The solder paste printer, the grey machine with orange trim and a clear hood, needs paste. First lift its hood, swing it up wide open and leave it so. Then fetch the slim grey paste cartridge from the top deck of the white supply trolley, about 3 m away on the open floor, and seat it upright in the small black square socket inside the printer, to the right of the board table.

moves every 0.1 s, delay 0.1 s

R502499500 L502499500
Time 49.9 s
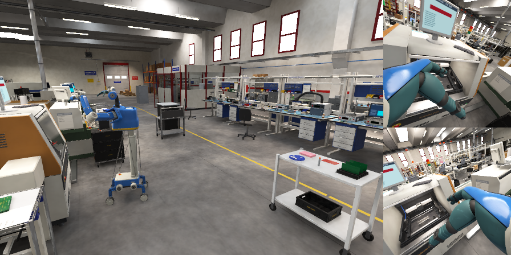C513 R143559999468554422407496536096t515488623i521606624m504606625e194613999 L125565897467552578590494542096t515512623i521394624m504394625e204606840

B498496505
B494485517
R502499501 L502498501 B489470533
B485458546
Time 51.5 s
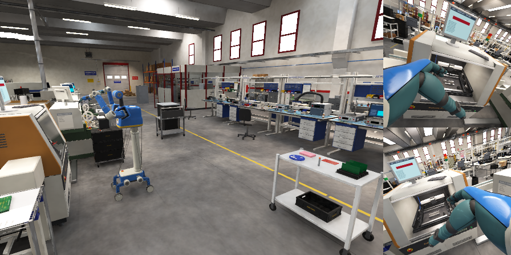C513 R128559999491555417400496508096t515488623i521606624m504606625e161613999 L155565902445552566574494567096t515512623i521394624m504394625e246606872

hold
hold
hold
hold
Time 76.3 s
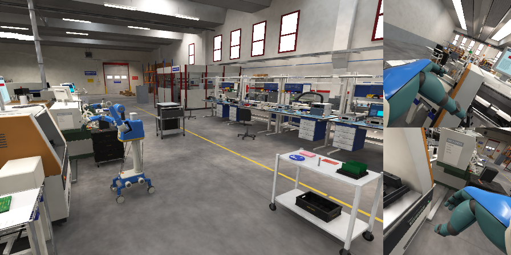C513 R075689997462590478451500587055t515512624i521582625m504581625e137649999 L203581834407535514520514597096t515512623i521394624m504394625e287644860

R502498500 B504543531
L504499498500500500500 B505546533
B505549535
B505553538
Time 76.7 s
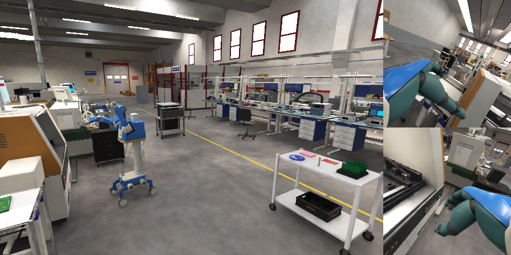C513 R085689962464590475443500582055t515512624i521582625m504581625e140649999 L229580813406535505510514598096t515512623i521394624m504394625e310644846

B505556540
B505559543
B505562544
B506565546
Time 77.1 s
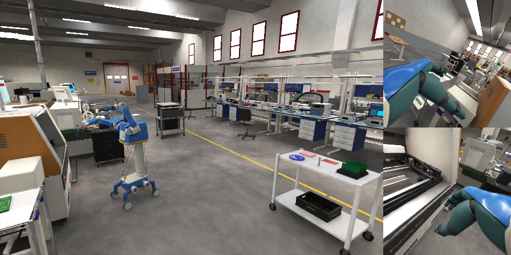C513 R103689919468590470433500574055t515512624i521582625m504582625e149649996 L265580789407535493497514599096t515512623i521394624m504394625e341644832

B506566547
B506568549
B506570550
B506572552
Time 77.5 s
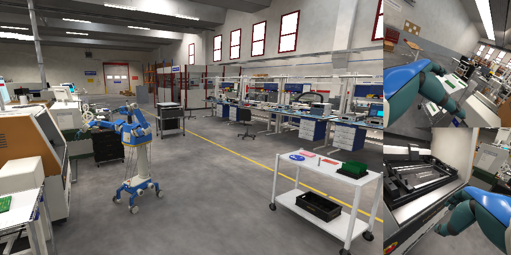C513 R131689872472590466423500563055t515512624i521582625m504582625e165649955 L309581766409535479483514598096t515512623i521394624m504394625e379644821

B506573553
B506574553
L503499502 B506576554
B506576554
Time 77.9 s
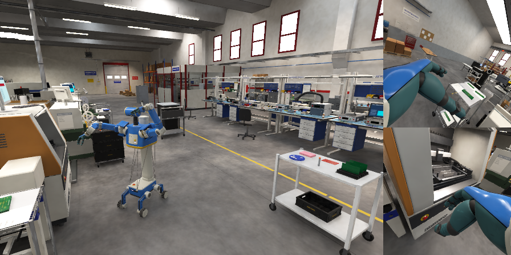C513 R168689825478590462414500550055t515512624i521582625m504582625e189649913 L361581750413535465468514594096t515512623i521394624m504394625e421644815

B506576555
B506576555
B506576554
B506576554
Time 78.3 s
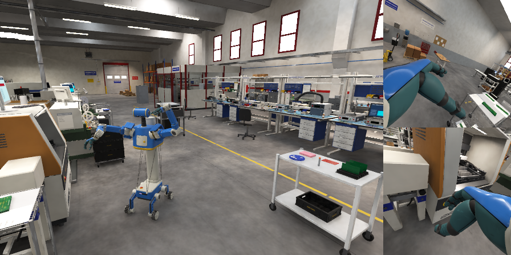C513 R214689785485590459406500535055t515512624i521582625m504582625e220649875 L417581742420535451453514587096t515512623i521394624m504394625e466644816

B506574553
B506574553
B506573552
B506571551
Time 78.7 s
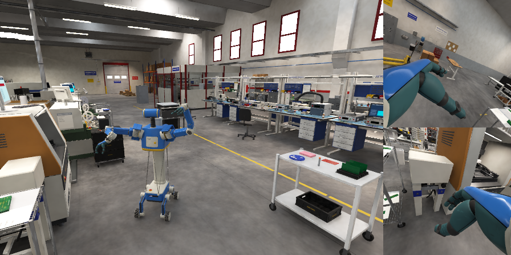C513 R265689753491590457402500520055t515512624i521582625m504582625e256649843 L472581744429535439439514578096t515512623i521394624m504394625e508644824

B506569550
B505567549
B505566547
B506563545
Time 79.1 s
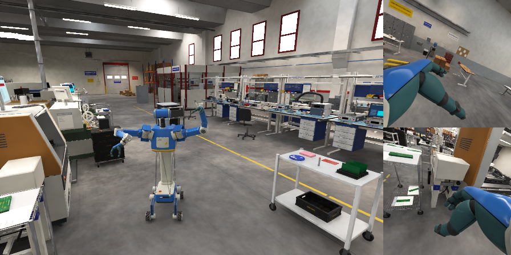C513 R315689732497590456400500505055t515512624i521582625m504582625e293649819 L522581753439535429429514569096t515512623i521394624m504394625e545644838

B506561543
B505559543
B505556540
B505552537
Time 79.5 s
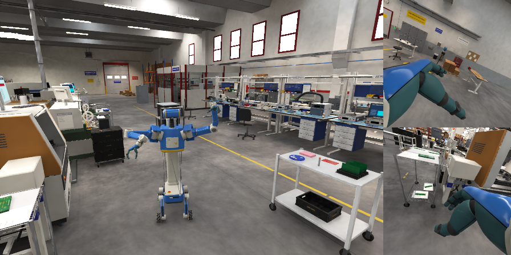C513 R361689719503590456400500493055t515512624i521582625m504582625e327649803 L563581766448535422420514559096t515512623i521394624m504394625e575644853

B505549535
B504545533
B504541530
B504538527
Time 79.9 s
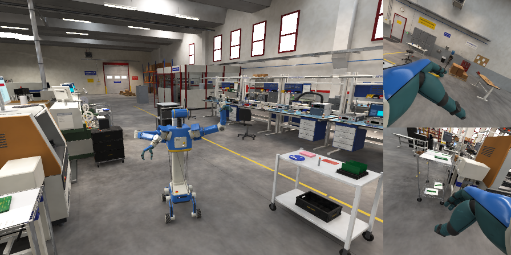C513 R398689714507590457402500483055t515512624i521582625m504582625e356649794 L594581781456535417415514551096t515512623i521394624m504394625e597644868

B504534524
B503530522
B503526519
B503522516
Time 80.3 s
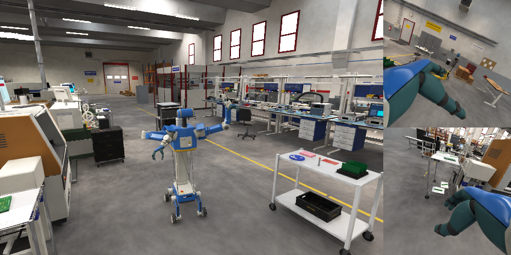C513 R423689712510590457403500476055t515512624i521582625m504582625e375649789 L614581792462535414412514545096t515512623i521394624m504394625e611644880

B502518513
B501513510
B501509507
B501505503
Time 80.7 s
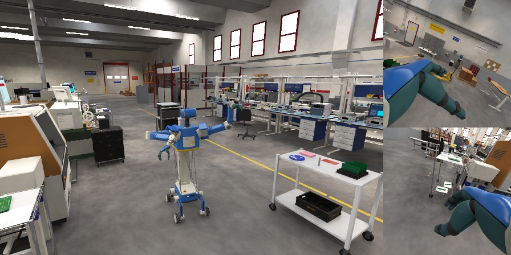C513 R434689712512590457404500473055t515512624i521582625m504582625e385649787 L623581798465535413410514542096t515512623i521394624m504394625e617644885

B502501502
B505499505
B510498511
B515498518
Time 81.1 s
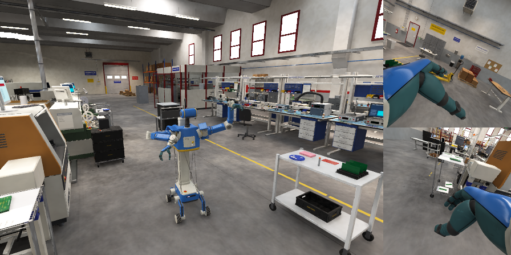C513 R437689709513590458404500471055t515512624i521582625m504582625e387649783 L624580799466535412410514540096t515512623i521394624m504394625e618644886

B521498524
B527497530
B532497536
B536496541
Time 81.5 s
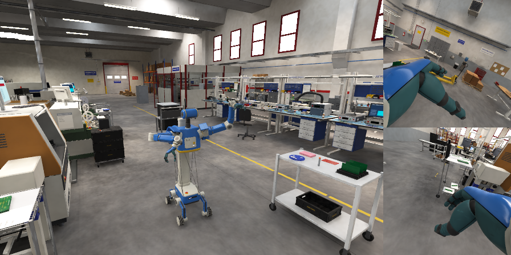C513 R456689695516590459407500463055t515512624i521582625m504582625e400649765 L635581801474535410406514532096t515512623i521394624m504394625e621644887

B541496546
B546495552
B550495557
B554495561
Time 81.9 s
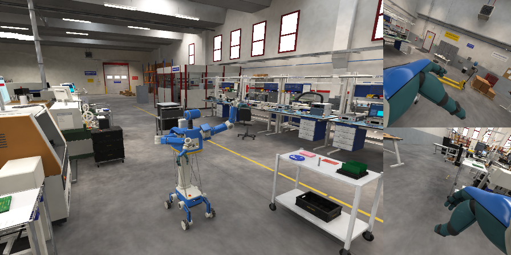C513 R491689675522590462414500449055t515512624i521582625m504582625e425649735 L651580807488535407403514518096t515512623i521394624m504394625e624644890

B558495565
B561495568
B563496572
B566496575
